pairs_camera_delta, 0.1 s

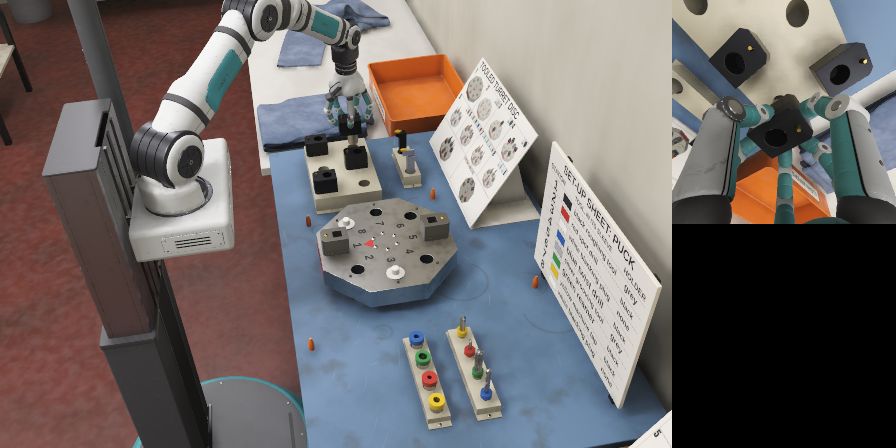R 36 -304 1998, 6 77 64, -14 -63 77, 43, tips 0 -32 146, 36 -11 146, 14 24 146, -15 24 145, -37 -12 146. Base. Camera 1192, -6 -77 -64

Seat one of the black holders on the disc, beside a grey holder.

position x=+7 y=-16 z=-45 rotation rx=+0.4 ry=+5.9 rz=+5.0 grip=-15 thumb thumb_x=+0 thumb_y=+23 thumb_z=-11 index index_x=-29 index_y=+9 index_z=-14 middle middle_x=-6 middle_y=-27 middle_z=-14 ring ring_x=+5 ring_y=-24 ring_z=-12 little little_x=+30 little_y=+9 little_z=-14 | base forward=+0 left=+0 turn_left=+0.0
